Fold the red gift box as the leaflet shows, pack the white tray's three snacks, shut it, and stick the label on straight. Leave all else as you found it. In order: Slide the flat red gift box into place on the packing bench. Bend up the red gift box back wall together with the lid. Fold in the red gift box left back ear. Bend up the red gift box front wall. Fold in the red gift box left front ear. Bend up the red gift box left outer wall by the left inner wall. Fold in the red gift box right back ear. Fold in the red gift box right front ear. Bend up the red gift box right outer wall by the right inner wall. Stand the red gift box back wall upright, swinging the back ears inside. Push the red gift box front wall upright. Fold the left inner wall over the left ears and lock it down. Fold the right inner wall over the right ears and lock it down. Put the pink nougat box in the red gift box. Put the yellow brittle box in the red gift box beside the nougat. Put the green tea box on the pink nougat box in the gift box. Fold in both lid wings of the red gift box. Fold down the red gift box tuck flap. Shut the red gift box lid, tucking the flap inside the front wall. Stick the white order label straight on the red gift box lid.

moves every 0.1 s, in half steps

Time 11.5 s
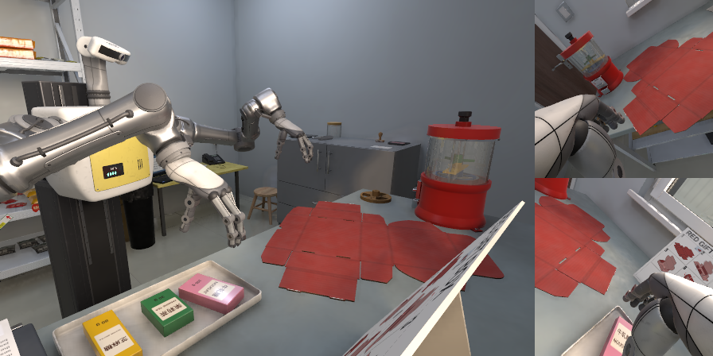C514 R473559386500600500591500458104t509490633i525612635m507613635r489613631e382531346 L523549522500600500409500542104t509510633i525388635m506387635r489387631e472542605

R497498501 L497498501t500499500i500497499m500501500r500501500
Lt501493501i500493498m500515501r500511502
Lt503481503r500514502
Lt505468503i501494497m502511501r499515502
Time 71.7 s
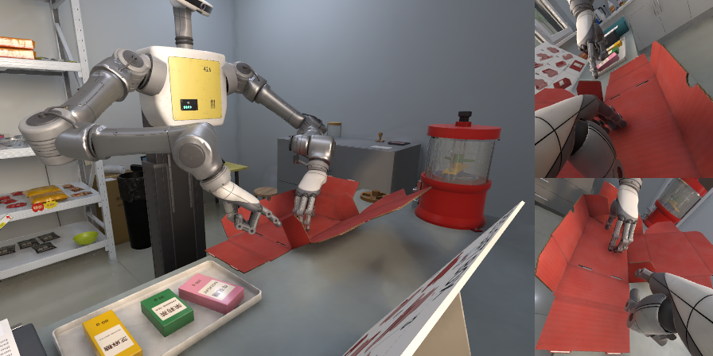C514 R481573405490599496593510536000t529591594i531657603m506543570r489540563e382516418 L529584461500600498544502590097t509506634i524395636m506390634r488391631e548529571

R408480512505514489500 Lt500488502i500503501
R409488538504512490500i499499501 Lt500491501i500501500m500503501
R414498555504508493500e396484523 Lt500493501i501500500
R418506564503506495500 Lt500494501i500499500
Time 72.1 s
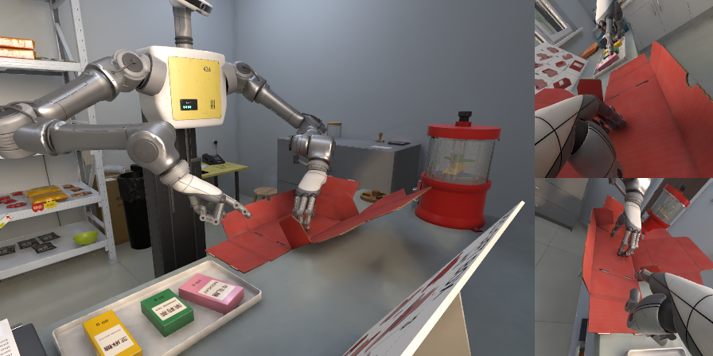C514 R462571413497600498596503529000t529591594i529655604m506543570r489540563e358513421 L529584461500600498544502590098t509506634i525395636m506390635r488391631e548529571

R419508567503504495500 Lt500495501i500499500
R419508570503504495500 Lt500496501i500498500m500502501
R420506568503504495500 Lt500497501i500498499
R427518568503508495500
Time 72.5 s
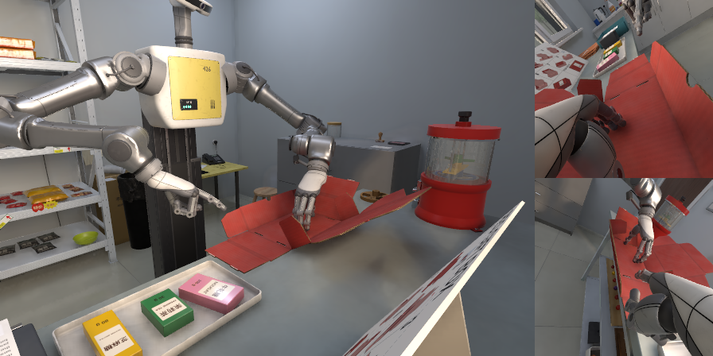C514 R447573426501600500597499526000t529591594i529655604m506543570r489540563e338509429 L528584461500600498544502590098t509507634i525394636m506390635r488391631e548529571

R440538566503514495500
R461562563503520495500
R485580554501524494500 Lt500498500i500499500m500501501
R514572534500524496500
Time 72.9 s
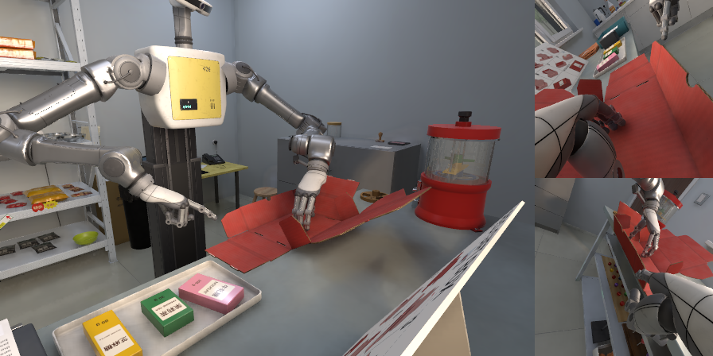C514 R439587439506600501599494510000t529591594i529655604m506543570r489540563e326519444 L528584461500600498544502590099t509507634i525393636m506391635r488391631e548529571

R541542506499518497500
R555508480499506502500
R552478462498492508500e560498445
R547462454498482511500e564468422
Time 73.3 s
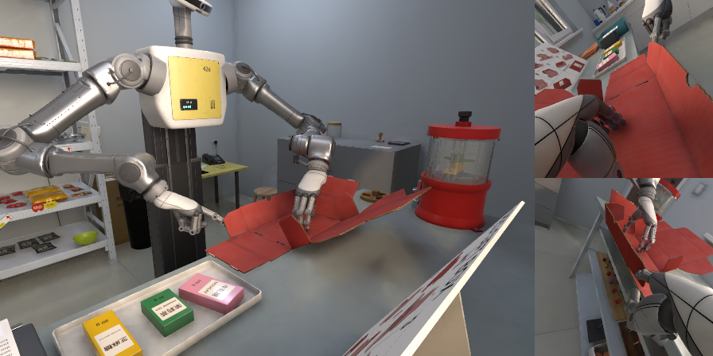C514 R448588436505600500600495507000t529591594i529655604m506543570r489540563e335528444 L528584461500600498544502590100t509507633i525392636m506391635r488391631e548529570

R552458454499476513500e575460417
R560460464498474515500 Lt500498501
R570464475496472514500i498501499
R576474488495470516500i498502498
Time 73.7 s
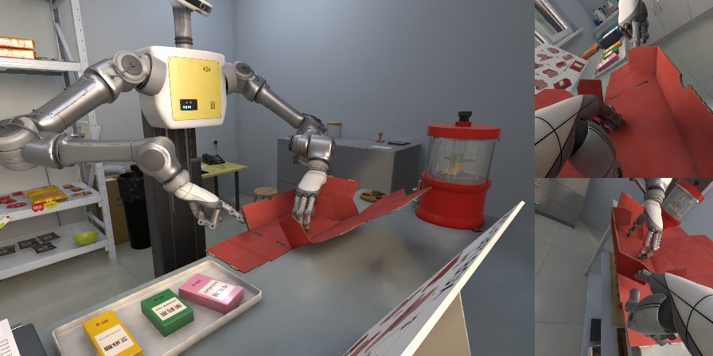C514 R461580427493600498595507529000t529591594i529654605m506543570r489540563e352521428 L528584461500600498544502590099t509507634i525392636m506391635r488391631e548529571

R580486500494470517500i497503497 Li500499500
R575494516493472519500i499503497 Lt500497500i501500500
R564496530489472521500 Lt500496501i500501500m500501501
R545498542487474525500i503503495 Lt500495501i500502500
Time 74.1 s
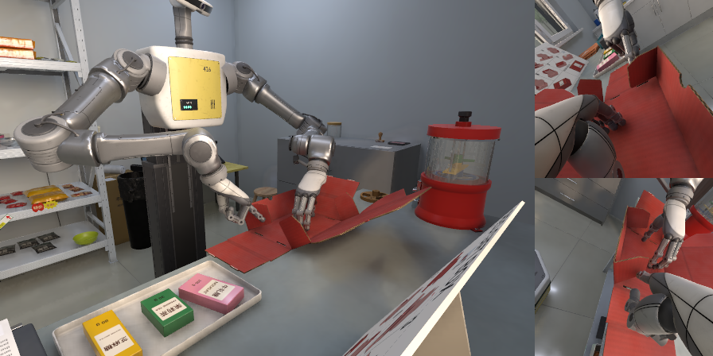C514 R475579430480597488585524547000t529591594i527657602m506543570r489540563e376521421 L528584461500600498544502590099t509507634i525393636m506391635r488391631e548529571

R527500547484476526500i506503495 Lt500496501i500501500
R515500537488482519500i507503495
R505498519495490509500i507503495 Lt500497501i500499500
Ri504503495 Lt500498500
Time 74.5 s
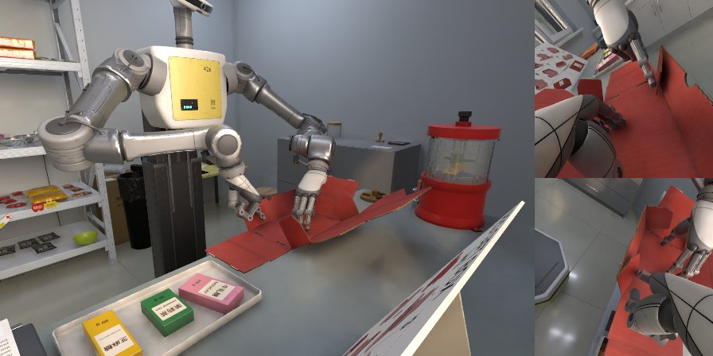C514 R477579436471593479576536554000t529591594i534659600m506543570r489540563e388520420 L528584461500600498544502590099t509507634i525393636m506390635r488391631e548529571

Ri499504494
R500500500500500500500i495504494 Lt500496501
Ri491504494 Lt500496501i500501500
Ri491503495
